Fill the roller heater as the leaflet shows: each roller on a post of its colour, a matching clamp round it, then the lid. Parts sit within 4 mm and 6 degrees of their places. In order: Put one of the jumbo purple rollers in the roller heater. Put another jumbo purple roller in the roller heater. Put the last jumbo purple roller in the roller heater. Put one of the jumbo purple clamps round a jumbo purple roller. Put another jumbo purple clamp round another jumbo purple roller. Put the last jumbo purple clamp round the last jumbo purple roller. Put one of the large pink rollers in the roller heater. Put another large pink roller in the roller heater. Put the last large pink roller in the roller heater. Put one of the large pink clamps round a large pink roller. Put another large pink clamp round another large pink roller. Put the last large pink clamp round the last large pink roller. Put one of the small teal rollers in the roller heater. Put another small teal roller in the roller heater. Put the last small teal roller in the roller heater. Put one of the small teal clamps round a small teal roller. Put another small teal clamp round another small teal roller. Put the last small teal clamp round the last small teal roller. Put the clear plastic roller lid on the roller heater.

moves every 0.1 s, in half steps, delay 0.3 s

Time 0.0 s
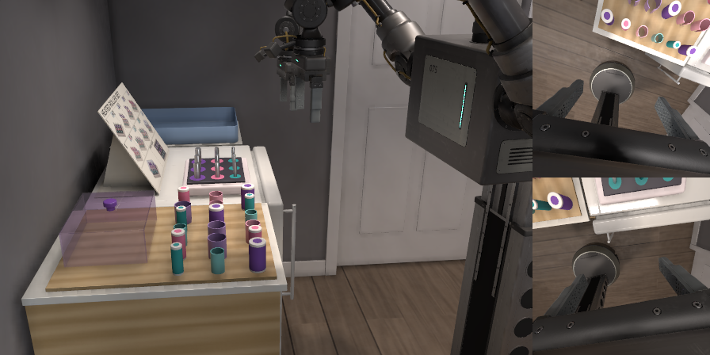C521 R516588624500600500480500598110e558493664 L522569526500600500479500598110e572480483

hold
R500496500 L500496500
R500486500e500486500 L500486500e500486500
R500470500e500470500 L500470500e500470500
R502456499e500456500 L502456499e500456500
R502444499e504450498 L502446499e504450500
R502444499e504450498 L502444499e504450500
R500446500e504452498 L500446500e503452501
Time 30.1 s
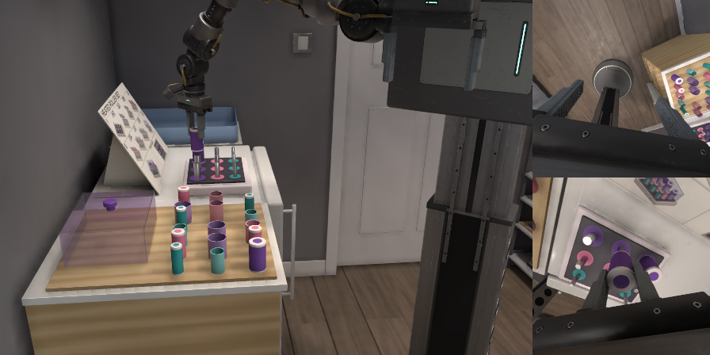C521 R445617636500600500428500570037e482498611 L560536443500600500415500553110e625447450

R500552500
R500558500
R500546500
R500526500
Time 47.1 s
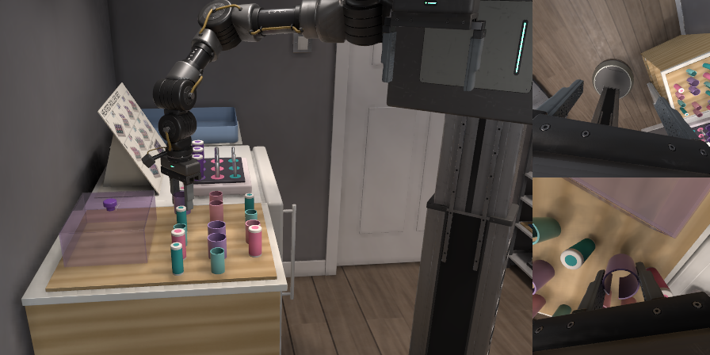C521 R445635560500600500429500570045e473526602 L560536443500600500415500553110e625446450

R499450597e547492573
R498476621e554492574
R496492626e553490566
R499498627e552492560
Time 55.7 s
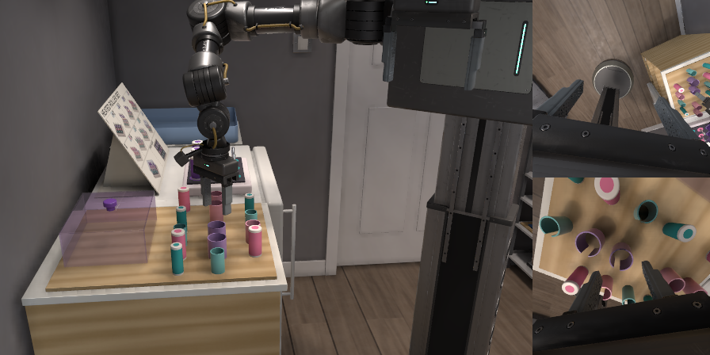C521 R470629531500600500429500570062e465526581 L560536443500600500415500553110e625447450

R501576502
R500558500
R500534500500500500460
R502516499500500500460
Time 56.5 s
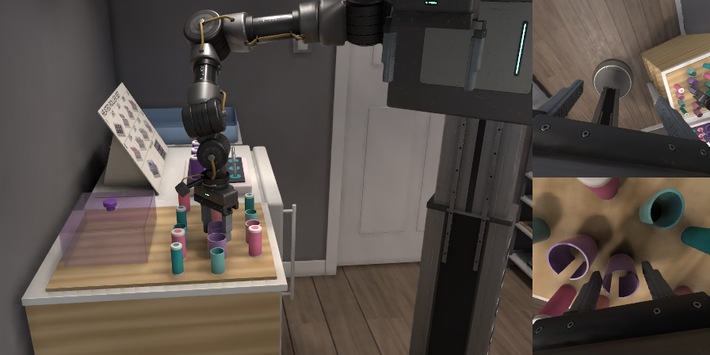C521 R470647531500600500428500570048e465534574 L560536443500600500415500553110e625447450

R500500500500500500490
hold
hold
hold
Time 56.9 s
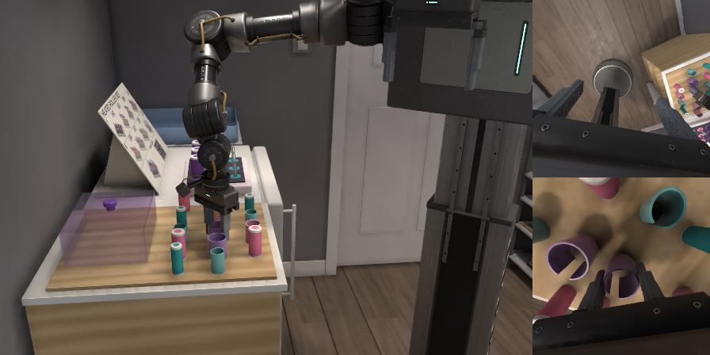C521 R470647531500600500428500570045e465534574 L560536443500600500415500553110e625447450

R500476500
R500448500e500472520
R500416500e501456532
R501398502
R501388506
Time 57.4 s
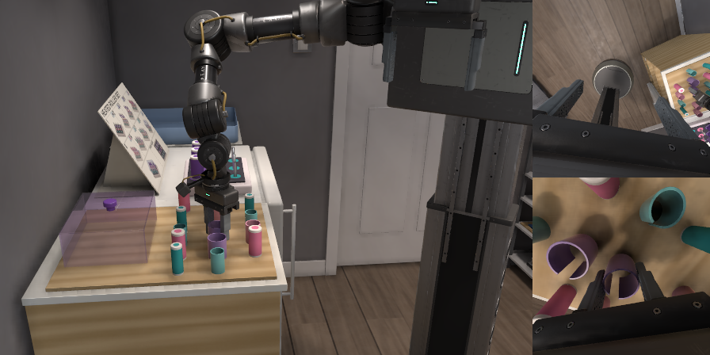C521 R470644531500600500428500570045e465531576 L560536443500600500415500553110e625447450

R496390517
R489412549
R481440581
R474468605
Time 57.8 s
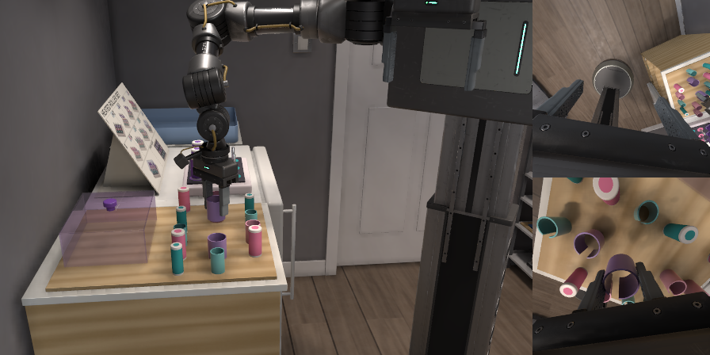C521 R470624531499600499428500570045e466524586 L560536443500600500415500553110e625447450

R473486612
R473496617
R474500614
R474500614e558490582
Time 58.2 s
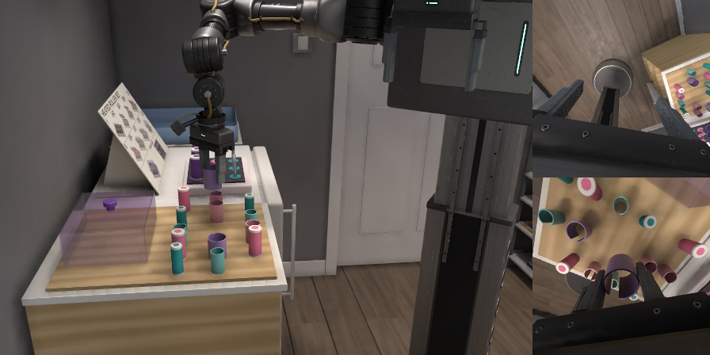C521 R466613550500600499428500570045e475524606 L560536443500600500415500553110e625447450

R473500612e554470568
R472498615e551462556 Le499498498
R472498615
R473500612
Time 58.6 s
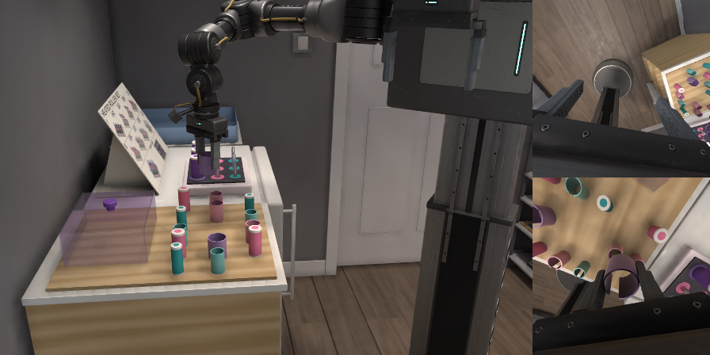C521 R461613570500600499428501570045e487523622 L560536443500600500415500553110e625446450

R471500613
R471500613
R474500614
R474500614
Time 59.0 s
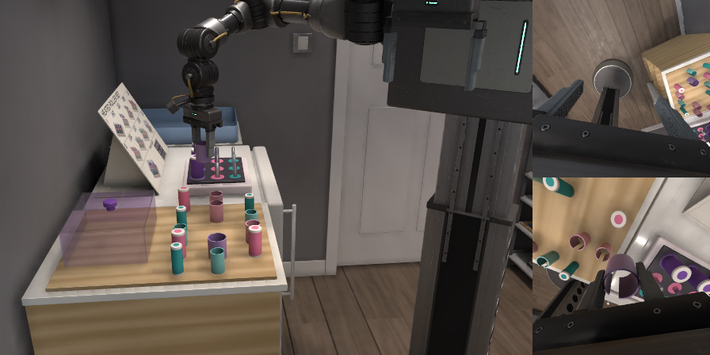C521 R456613592500600500428500570045e496518631 L560536443500600500415500553110e625446450

R473500612e516498511
R474500605
R476500600
R482502578
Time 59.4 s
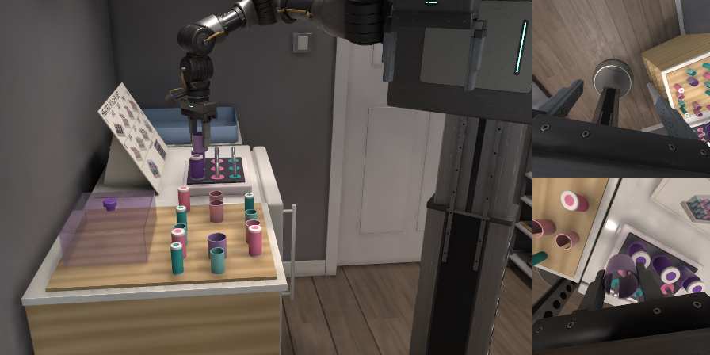C521 R450613615500600499428501570045e501516635 L560536443500600500415500553110e625447450

R486504554
R494502527
R498500510
hold
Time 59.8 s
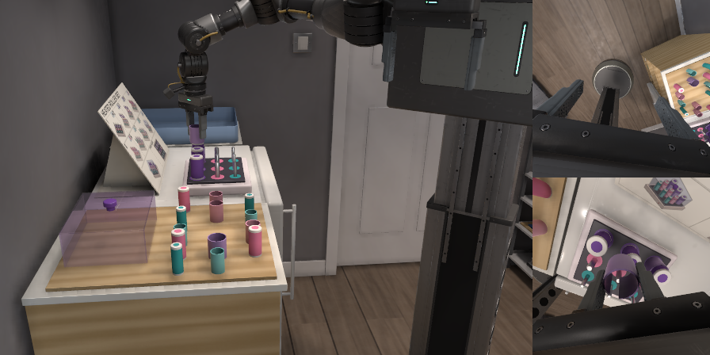C521 R446614634500600499428500570045e501516635 L560536443500600500415500553110e625447450

hold
R501512502
R502526504
R501530502
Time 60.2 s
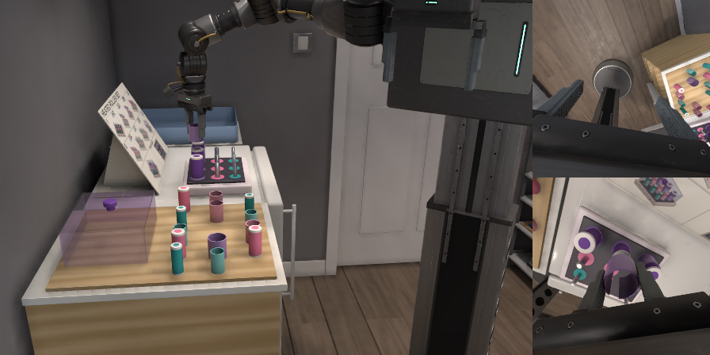C521 R446614635500600500428500570045e501516635 L560536443500600500415500553110e625447450

R500528500
R500526500
R502528499
R502540499
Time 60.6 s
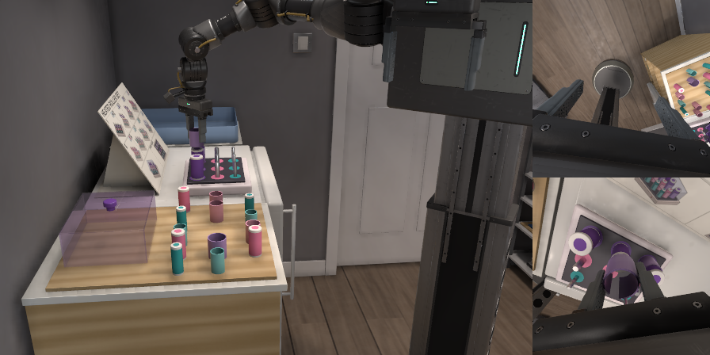C521 R446619636500600500428500570045e499519634 L560536443500600500415500553110e625447450

R500556500
R500564500
R500562500
R499548498
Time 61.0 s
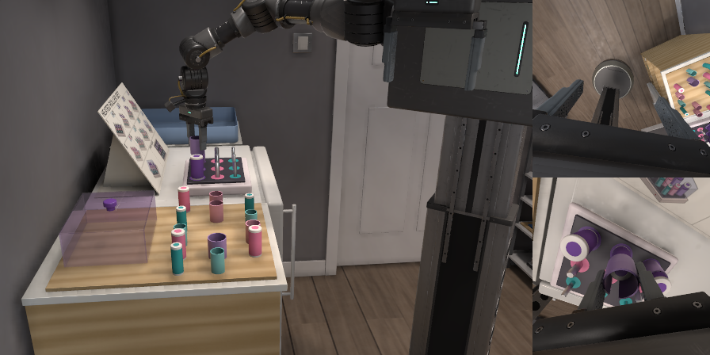C521 R446628636500600500428500570045e497523632 L560536443500600500415500553110e625447450

R500532500
R502514499
hold
hold
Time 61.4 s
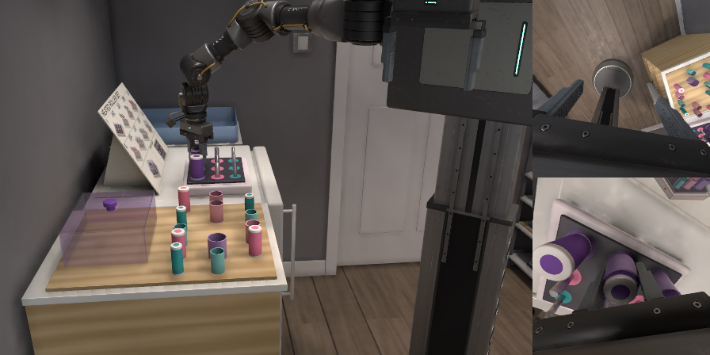C521 R445638636500600500428500570045e494528629 L560536443500600500415500553110e625447450

hold
R500500500500500500517
R500500500
hold
hold
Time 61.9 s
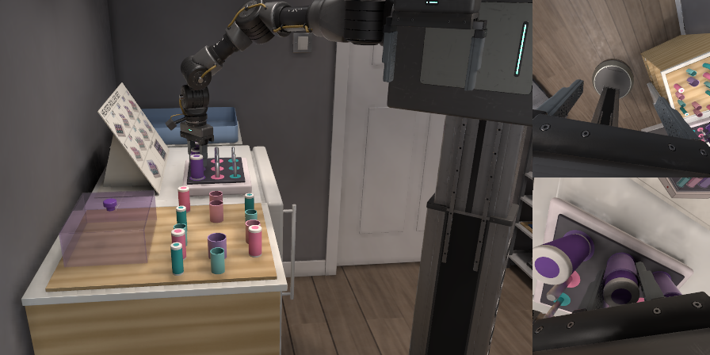C521 R446638636500600500428500570045e494528629 L560536443500600500415500553110e625447450

hold
hold
R500472500
R502444499
R505414491e527458527
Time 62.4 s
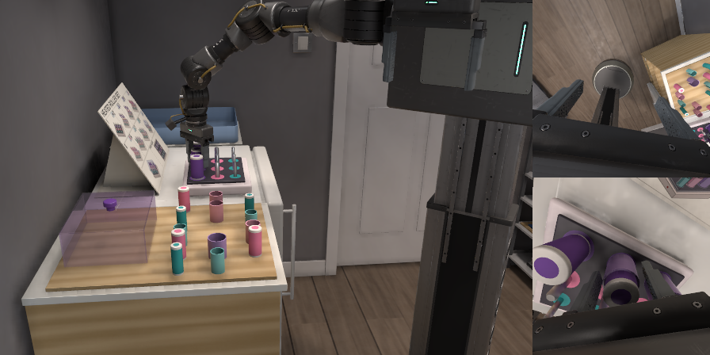C521 R446638636500600500428500570062e494528629 L560536443500600500415500553110e625447450

R507402477e531456526 Le498496496
R515418443e527464521 Le499500498
R522452410e516482512
R525482387
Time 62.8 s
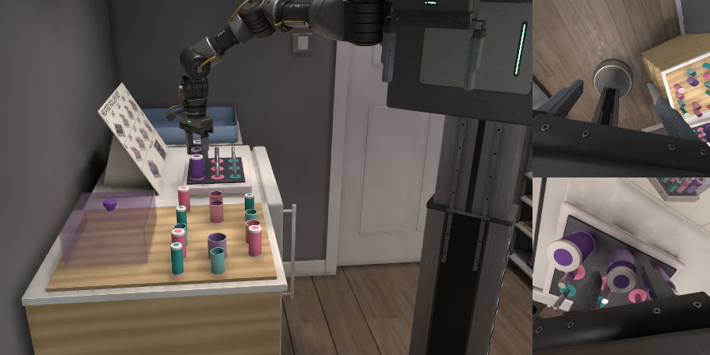C521 R446624634499600500429500570062e499521634 L560536443500600500415500553110e625446449

R526498380
R527506377
R528506379
R529504381
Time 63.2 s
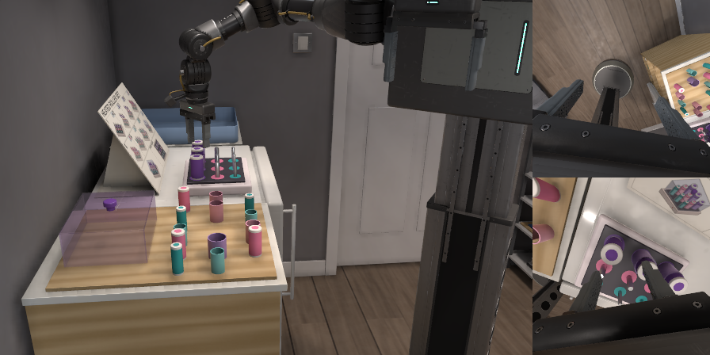C521 R450618617499600500429499570062e500519634 L560536443500600500415500553110e625447450

R529504381e459516461
R528506379e451518454
R527506381
R527506381
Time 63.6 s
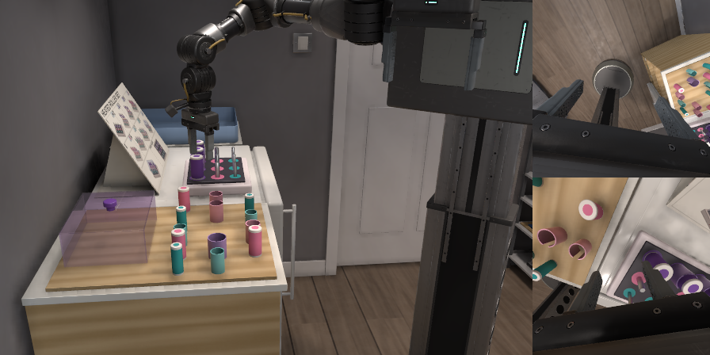C521 R455619593499600500429499570062e493521629 L560536443500600500415500553110e625447450

R529506381
R529506381
R529504381
R529504381
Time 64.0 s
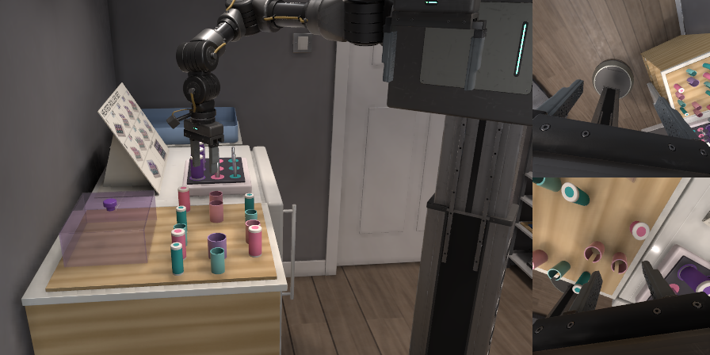C521 R460620570499600500429499570062e482523616 L560536443500600500415500553110e625447450

R529506381
R527506381
R527506381e461508382
R527512388e470508387
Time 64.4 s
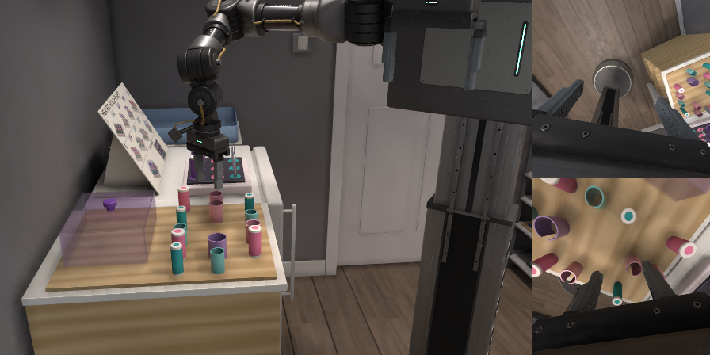C521 R465621546499600500429500570062e471525597 L560536443500600500415500553110e625447450

R525520397e479510391
R520528426e488514418
R511530456
R504522483
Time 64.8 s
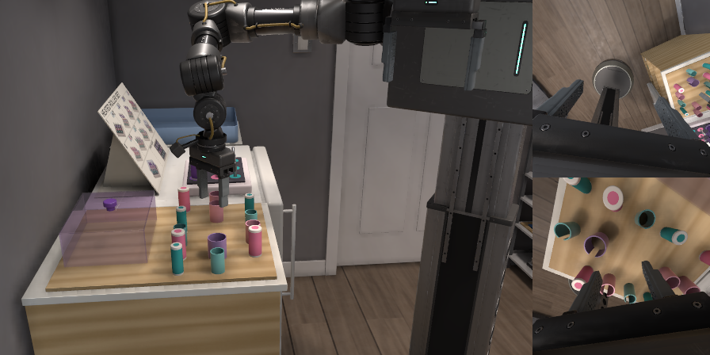C521 R470623523500600500429500570062e464528574 L560536443500600500415500553110e625447450

R500510496
R500500500
hold
hold
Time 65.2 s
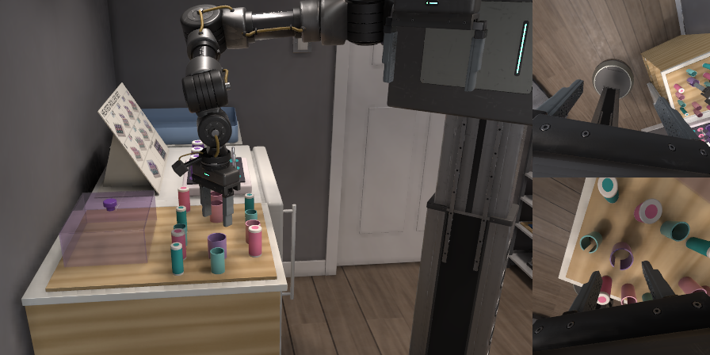C521 R472628515500600500429500570062e463530567 L560536443500600500415500553110e625447450

hold
R500524500
R498550501
R499576503
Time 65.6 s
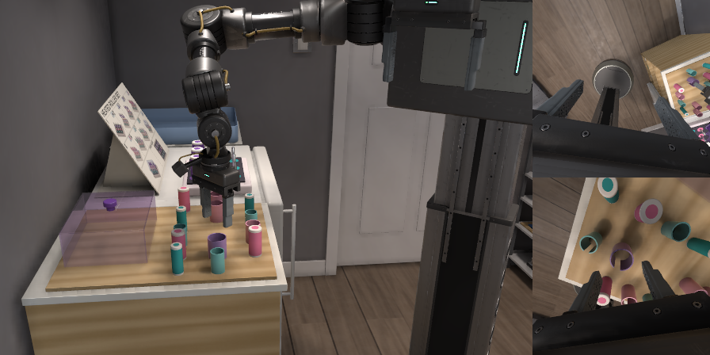C521 R472628515500600500428500570062e463530567 L560536443500600500415500553110e625447450

R500582500
R501568502
R500542500500500500460
R500518500498500501460
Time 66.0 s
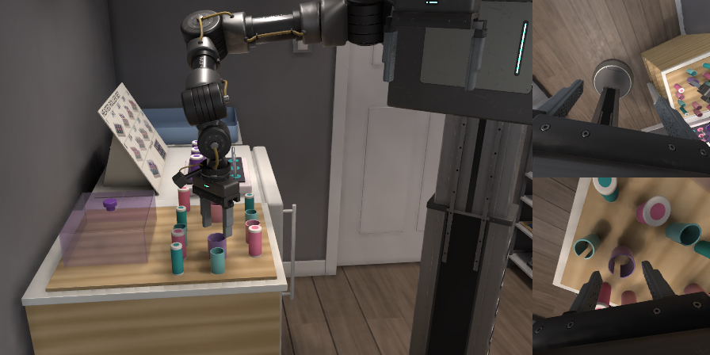C521 R472639515500600500428500570062e464536564 L560536443500600500415500553110e625447450

R502508499498500501460
R503502501500500500460
R500502500500500500490
R500502500500500500490
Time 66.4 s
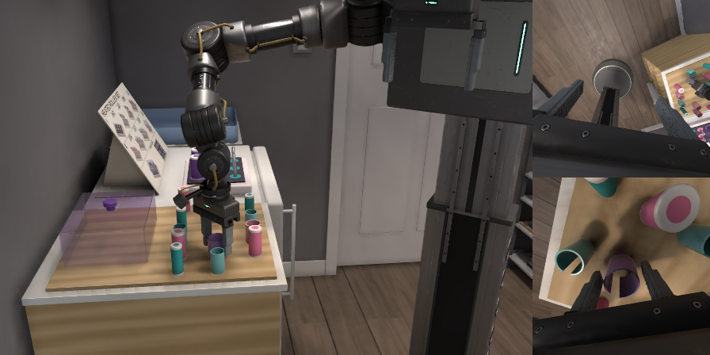C521 R472647515500600500428500570045e464539562 L560536443500600500415500553110e625447450

R500502500500500500490
hold
hold
hold
R500474500
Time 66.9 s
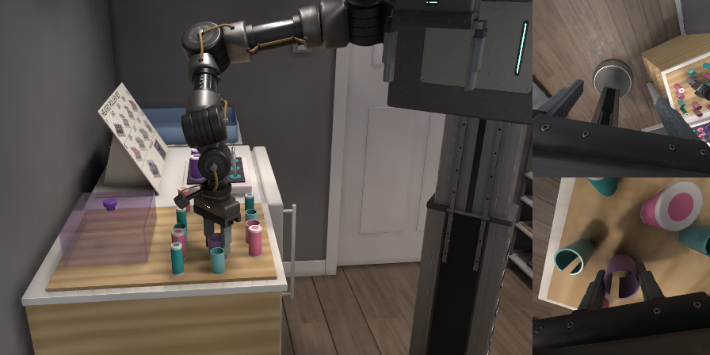C521 R472647515500600500428500570045e464539562 L560536443500600500415500553110e625447450

R500444500e495468513
R499408498e493448523
R501388502e494442531
R499380513e498444540
R494386531
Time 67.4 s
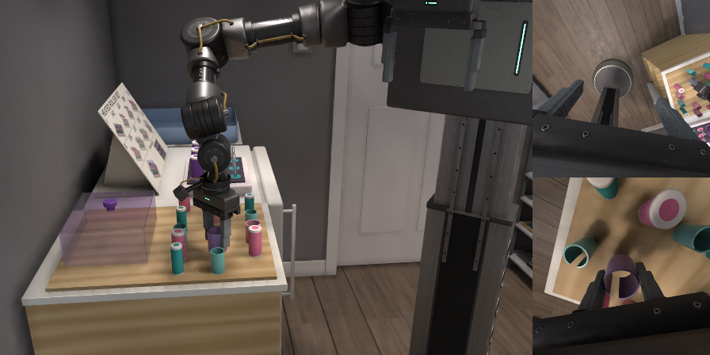C521 R472637515500600499428500570045e464534565 L560536443500600500415500553110e625447450

R484416564
R476448596
R471476618
R470492622
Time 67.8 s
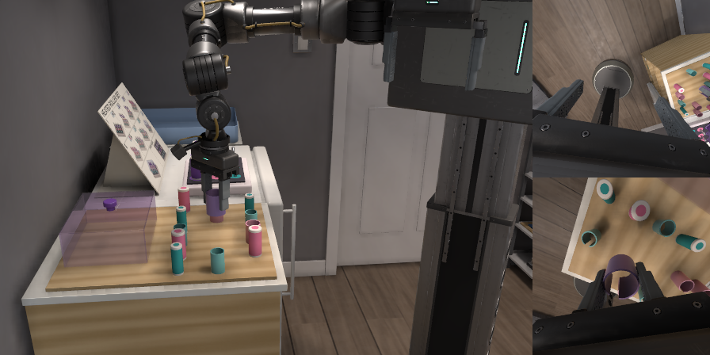C521 R470615523500600500428500570045e464524576 L560536443500600500415500553110e625447449

R470500622
R471500619
R471500619
R472500621e563502595
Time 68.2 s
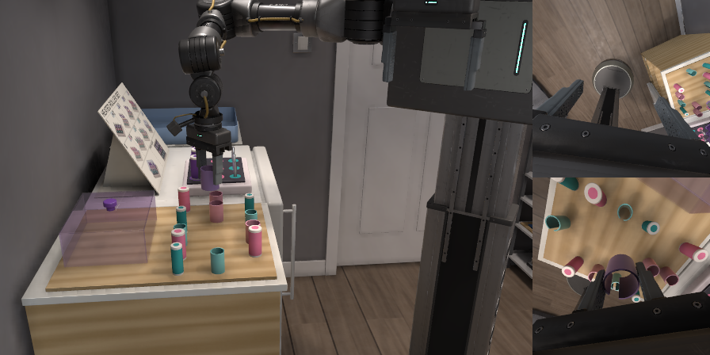C521 R465613544500600499428500570045e472523600 L560536444500600500415500553110e625447449

R470500622e561498585
R470500622e557482571 Le501500502
R470500622e553472562
R470500620
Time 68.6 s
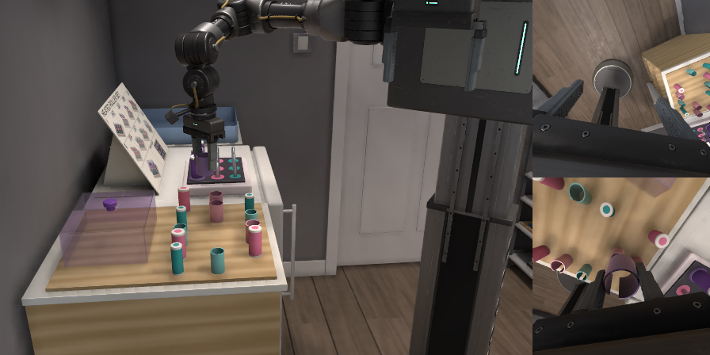C521 R459613568500600499428500570045e484523619 L560536443500600500415500553110e625447450

R470498620
R471498619
R471500618
R473502608
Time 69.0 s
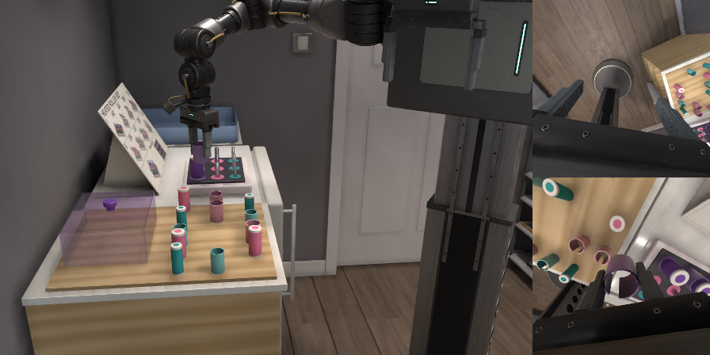C521 R454613592500600499428501570045e494519629 L560536443500600500415500553110e625447450

R478504588
R485504561e510504509
R494502531e507506506
R498500510
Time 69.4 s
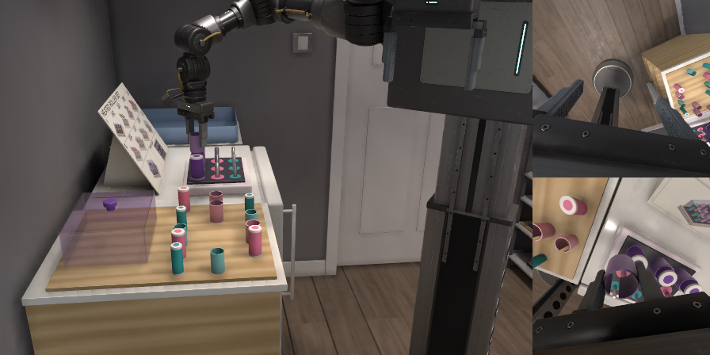C521 R448614613500600499428501570045e499516633 L560536443500600500415500553110e625447450

hold
hold
hold
R500512500
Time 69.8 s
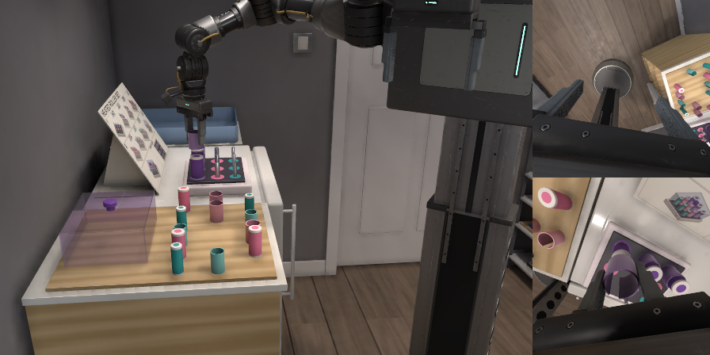C521 R448614618500600500428500570045e500517634 L560536443500600500415500553110e626447450

R500524500
R500530500
R500528500
R500526500
